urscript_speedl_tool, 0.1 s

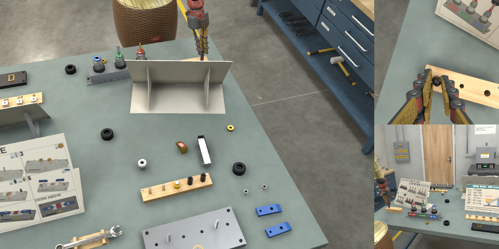R 110 1057 1363, 18 95 -26, -82 0 -57, 14. Base. Camera 1146, 3 76 64, 100 -4 0

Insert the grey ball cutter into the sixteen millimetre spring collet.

speedl(in_tool([0.033, -0.001, -0.104, 0.00, 0.00, 0.00]), a=5)
rq_move(255)
set_base([0.000, 0.000, 0.00])
